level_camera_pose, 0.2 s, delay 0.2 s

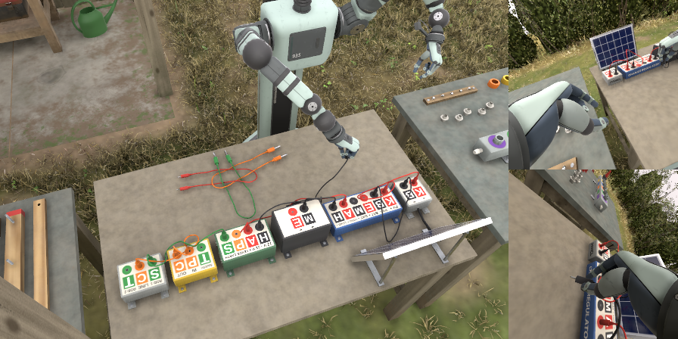R 325 1098 849, 3 100 -4, 99 -3 -13, 1, tips 11 30 105, 13 49 106, 6 38 53, -8 36 47. L 617 985 1152, -50 84 -22, -41 0 91, 14, tips 13 -21 104, 13 -58 105, 5 -37 62, -8 -34 56. Base. Camera 1238, 0 81 58, 100 0 0
R581775462503600496599497487001t500500500i500500500m500500500r500500500 L654746538450584478459500591014t500500500i500500500m500500500r500500500 B500500500

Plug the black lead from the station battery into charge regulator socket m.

R583774450504595468600495498000t502514496i502487495 L654746538450584477459500591014
